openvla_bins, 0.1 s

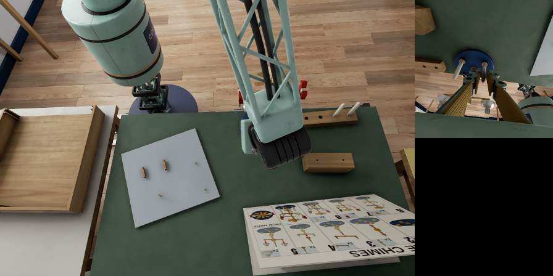R 159 -27 771, 7 -10 99, -100 5 7, 20. Camera 1602, -10 -41 -91

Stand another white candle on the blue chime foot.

128 129 115 127 127 128 29
